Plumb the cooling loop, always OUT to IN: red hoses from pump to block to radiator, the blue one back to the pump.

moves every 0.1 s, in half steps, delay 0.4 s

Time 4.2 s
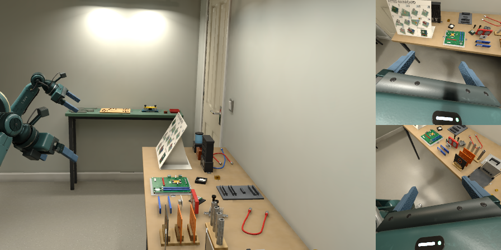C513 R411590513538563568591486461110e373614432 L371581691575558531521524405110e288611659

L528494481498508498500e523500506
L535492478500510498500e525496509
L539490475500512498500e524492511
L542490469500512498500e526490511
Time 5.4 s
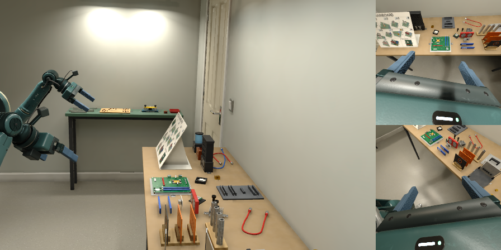C513 R411590513538563567591486461110e373614432 L392576676580558516502524403110e300605665

L534490462503510505500e522462512
L529492467505508505500e518460512
L526494470505506505500e514460511
L521500477505504507500e510460510
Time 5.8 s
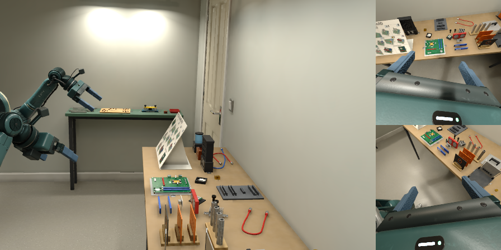C513 R411589513538563568591486461110e373614432 L401573667580559510493527404110e307598669

L515502485505502507500e504458509
L510504492503498507500e497458507
L506506499502496509500e493458507
L503508507502494509500e489462506
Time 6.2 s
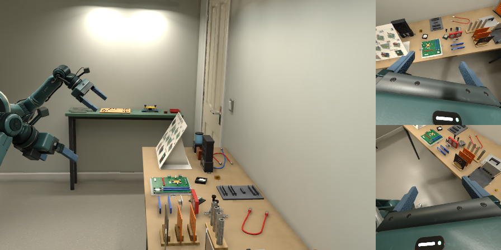C513 R411590513538563567591486461110e373614432 L408572660578562509487529405110e311589671

L497512514500492508500e487464504
L492514521499490508500e479464504
L487516526499488506500e475470501
L484520530499486506500e473478501
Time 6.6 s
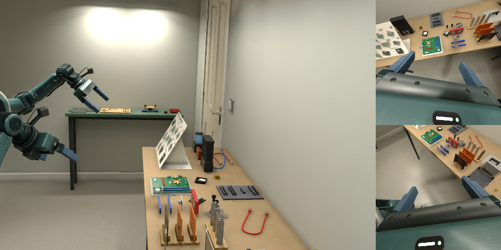C513 R411589513538563567591486461110e373614432 L409573659574566512487531406110e311580673

Re498498500 L482522531497486507500e474480499
L479522535493486507500e472484499
L477524536493484505500
L475528536491484504500
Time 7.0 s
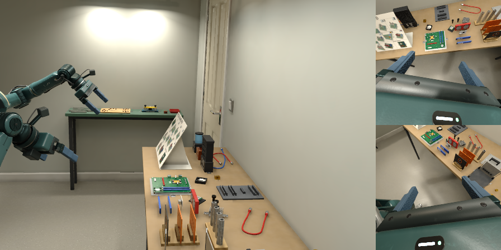C513 R411590513538563568591486461110e373614432 L407576664569570518494530405110e307573673

L473528536491484504500
L473528534489484504500e470496496
Re504502501 L474530528489484502500e476510496
L477528524489486502500e478512498
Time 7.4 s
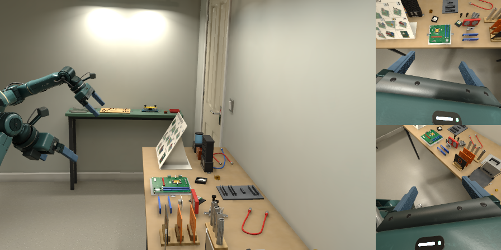C513 R411590513538563568591486461110e373614432 L403582671564574522504525403110e301569673

L475532526487486502500e474512497
Re500502500 L473536523486486501500e474514495
L478532518487488502500e479512494
Re500500500 L485526513490490500500e487512495
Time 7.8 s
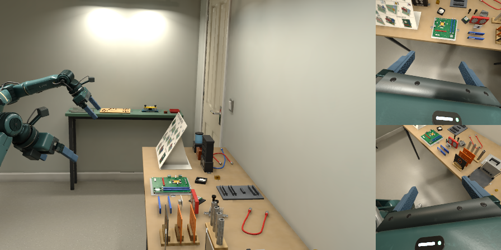C513 R411589513538563568591486461110e373614432 L398587678560577523514518403110e295569672

L486526510492492500500e489510494
L488520508492494500500e489510494
L489520506494494501500e493510497
L491516504494494501500e494510497
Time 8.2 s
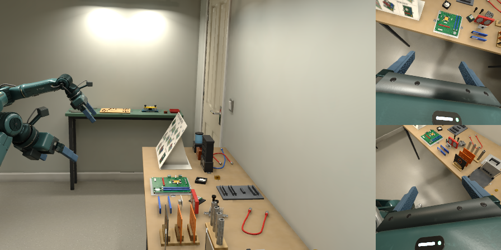C513 R411589513538563568591486461110e373614432 L392595682557579520523508403110e290571671

L496512501494496501500
L498508502
L498506502
L498502500
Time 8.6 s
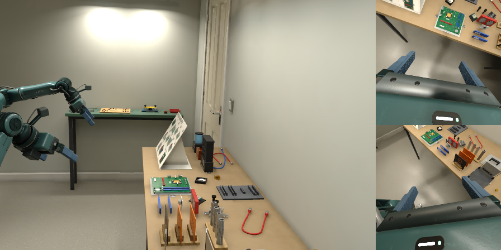C513 R411590513538563568591486461110e373614432 L390599684556580519528502404110e287574670

hold
hold
hold
R500500502
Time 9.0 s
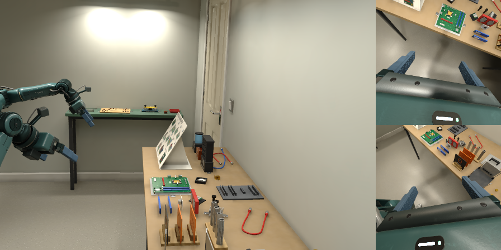C513 R411589513538563568591486461110e373614432 L389601684556581517529500404110e286574670

R499500506502498502500
R497500514503492505500
R496502522505488507500
R494500531506484509500
R492500541508478514500
R488500551509472516500e529500528
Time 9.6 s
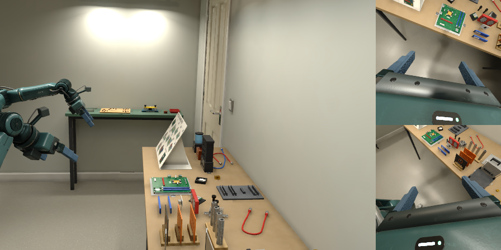C513 R411590514537563568592487462110e373614433 L389601684556581517529500404110e286574670

R483498558511468518500e533496531
R478494563510466520500e538496538
R474490570510462520500e544494547
R471488576510460522500e547488552
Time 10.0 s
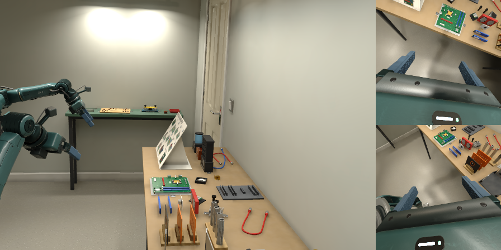C513 R409590522521562576597497476110e377615437 L389601684556581517529500404110e286574670

R467488579510458524500e547484554
R462486580510456524500e548478558
R458484582507458526500e548472560
R458486582503460525500e549462564
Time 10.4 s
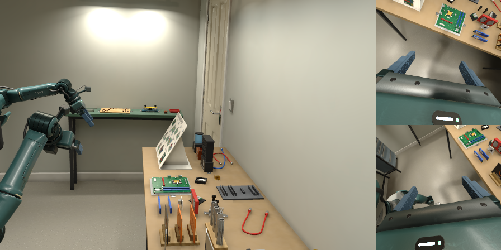C513 R404588536490556582599513503110e386614445 L389601684556581517529500404110e286574670

R458490580499462524500e547454566
R460494580496466524500e542448569
R465498579492470521500e538442568
R469506576490476519500e532438567
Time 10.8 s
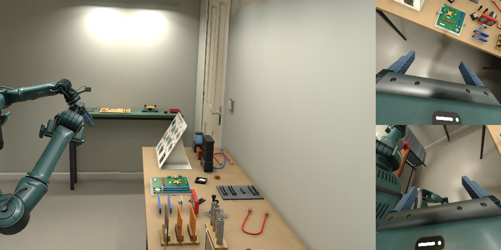C513 R396585554454546576589530535110e397609458 L389601684556581517529500404110e286574670

R476512573487484516500e527432564
R487518571486490512500e521428563
R495524568484494507500e513430559
R507528562483500503500e507432558
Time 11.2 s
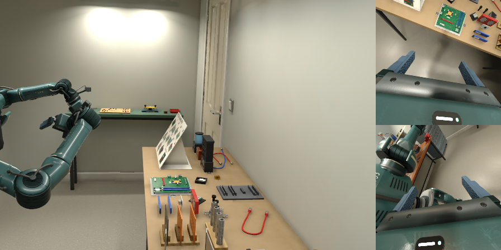C513 R388584572429539559570546554110e406597473 L389601684556581517529500404110e286574670

R516528556484506499500e503432551
R527528552485510493500e499434547
R534526545488512490500e494438544
R540522538490512490500e491442539 Le500504500
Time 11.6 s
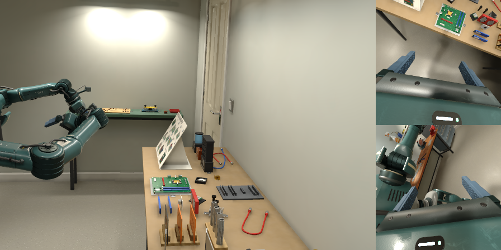C513 R385588588422539549562558553110e411582488 L389601684556581517529500404110e286574670

R545516533492512488500e487448534
R545510529494514487500e488456530
R543506522495512485500e487460524
R539502518497510485500e488464522
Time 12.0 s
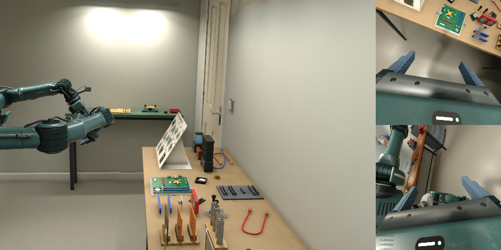C513 R392594598427547550568560543110e410568498 L389601684556581517529500404110e286574670

R532500514498510489500e489468516
R527498509498508491500
R517498505499504494500
hold
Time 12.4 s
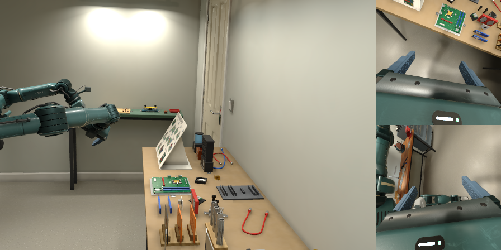C513 R401596604437556554577554534110e407558505 L389601684556581517529500404110e286575670

hold
hold
R500500500
B501501500
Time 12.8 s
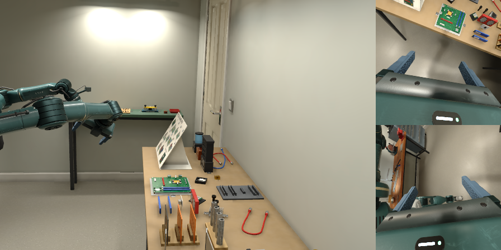C513 R406596606443560556581550530110e406554508 L389601684556581517529500404110e286575670

B502503500
B503505499
B503507499
B504508499
B505510499
B506511498
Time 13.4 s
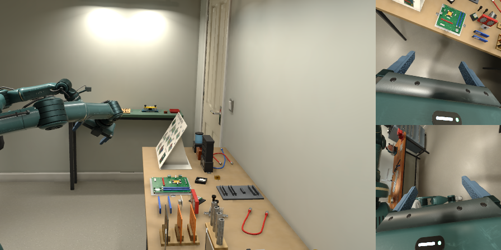C513 R407596607443560556581550530110e406554509 L390601685556581517529500404110e287575670

B507513498
B508514498
B509516498
B509517498
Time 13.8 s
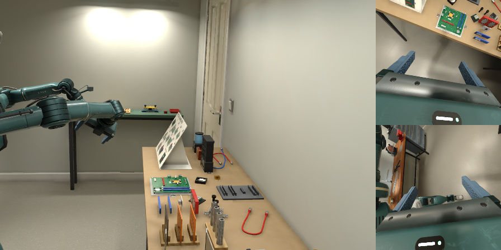C513 R408596611443560556582550529110e407554512 L391601689556581517529500404110e288575674

B510519498
B511520497
B512522497
B513524497
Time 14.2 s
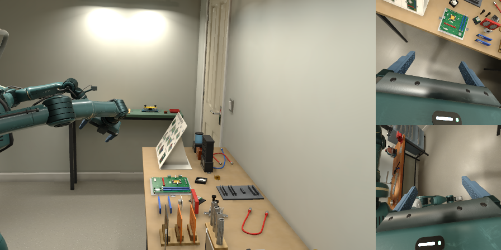C513 R410596617443560556582550529110e409554518 L394601695556581517528500404110e291575681

B513525497
B514525496
B515527496
B515528496
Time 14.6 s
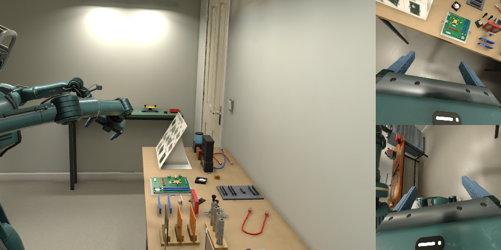C513 R414596626444560557582550528110e411554527 L399601704556581516527500404110e295575691

B516529496
B516530496
B517532496
B518533496
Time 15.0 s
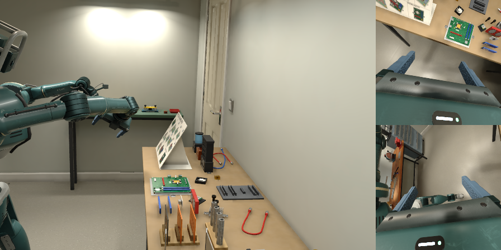C513 R419595637444560558582550527110e415554538 L404601716556581516526500404110e300575703

B518534496
B519535495
B519535495
B520536495
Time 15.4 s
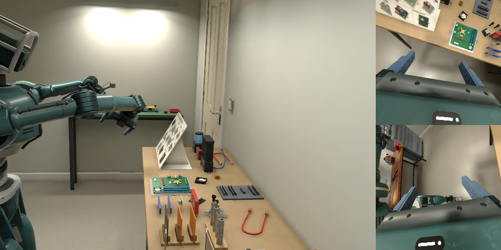C513 R424596651445560558583550526110e419554551 L411601729557581515525500403110e306575718

B520537495
B520537495
B521538495
B521539495
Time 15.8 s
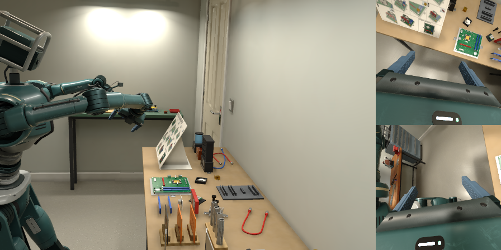C513 R431596666446560559583550525110e424554566 L418601745557581514524500403110e314575734

B521540495
B522540495
B522539495
B522540494
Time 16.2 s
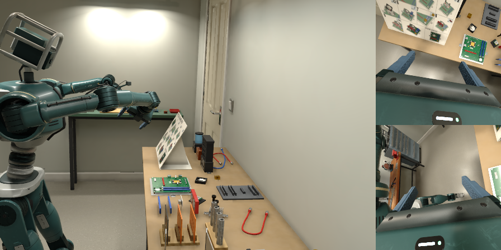C513 R438596682447560560583550524110e430554582 L427601761557581513522500403110e322575752

B522541494
B522541495
B522541495
B522541495
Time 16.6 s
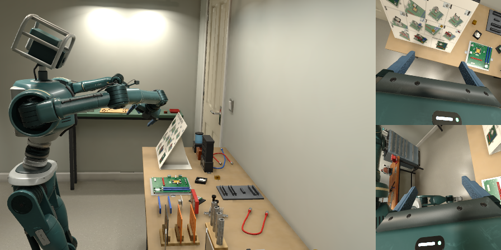C513 R446596699448560561584550523110e436554599 L436601778557581512521500402110e331575771

B522540494
B522540494
B523541494
B522541495
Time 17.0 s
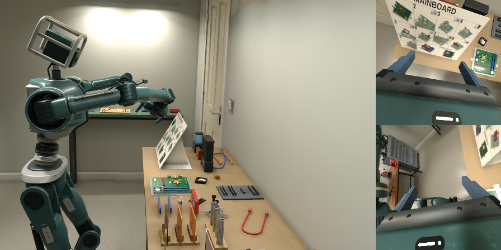C513 R454596716449560561584550521110e443554617 L446601796558581511519500402110e341575790

B522541495
B522540495
B522539495
B521539495
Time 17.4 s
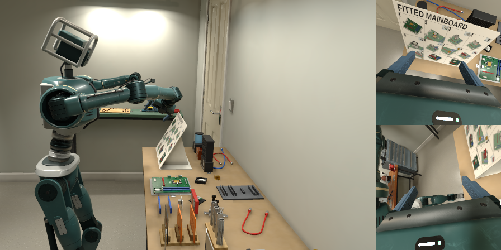C513 R463596733450560562584550520110e450554634 L456601813558581510517500402110e351575809

B520538495
B521538495
B520537495
B520536495
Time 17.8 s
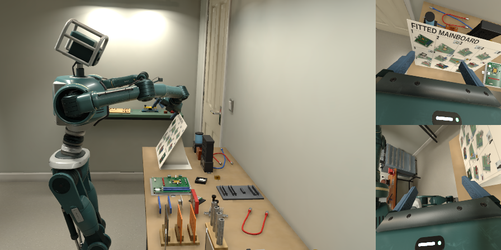C513 R472596750451560563585550518110e457554651 L466601829558581510516500401110e361575827

B519536495
B519535495
B518534495
B518533496
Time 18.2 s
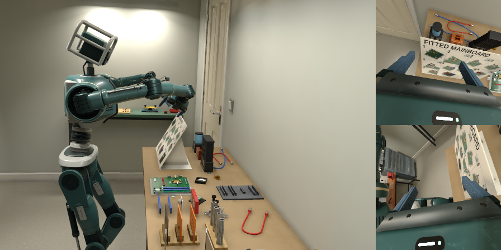C513 R481596765452560564585550517110e464554667 L476601845558581509514500401110e371575844

B518532496
B517531496
B516530496
B515529496
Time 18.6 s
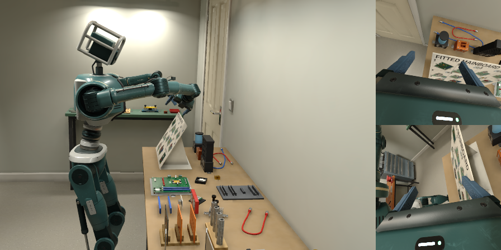C513 R489596779453560564585550516110e471554681 L485601859558581508513500401110e380575860

B515527496
B514526497
B514525497
B513524497
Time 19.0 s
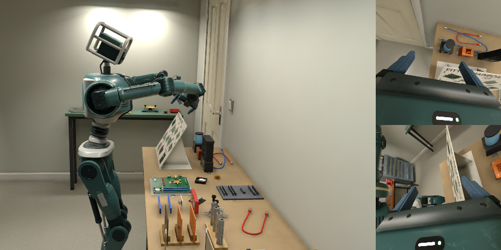C513 R496596792454560565585550515110e477554694 L493601872558581507512500401110e389575874

B512522497
B511521497
B511519497
B510518497
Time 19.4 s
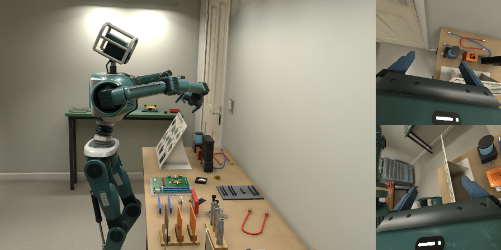C513 R502596802454560566586550514110e483554705 L500601882558581506511500401110e396575886

B509517498
B508515498
B507513498
B506512499
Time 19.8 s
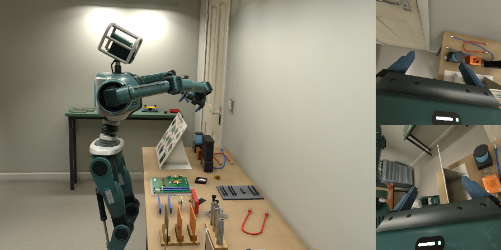C513 R507596810455560566586550513110e487554713 L506601890558581506510500400110e402575895

B505510499
B505509499
B504507499
B503506499
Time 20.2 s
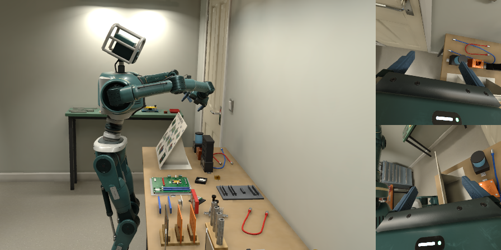C513 R511596816455560566586550513110e490554720 L510601896558581506509500400110e406575902

B502504499
hold
hold
hold
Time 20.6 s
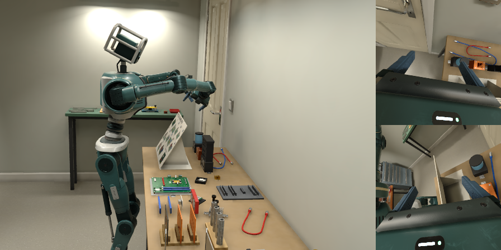C513 R513596819455560566586550512110e492554723 L513601899558581505509500400110e409575906

R474532495500500500492
R451564491500498500500
R447570488500498500492
R455564489500498500492
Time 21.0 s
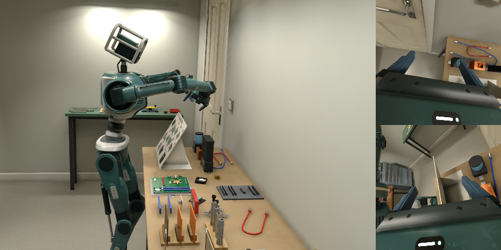C513 R513596820456560566586550512110e493554724 L513601899558581505509500400110e410575907

R465554493500498500492
R471548494500500500492
R474544495500500500492
R476540496500500500492
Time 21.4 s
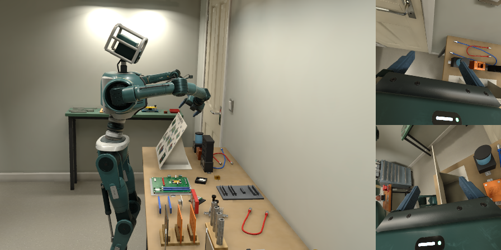C513 R504608818455560566586550513094e494557719 L513601899558581505509500400110e409575907

R484524497500500500492e500504498
R496508499500500500492
R500500500500500500492
R500500500500500500492
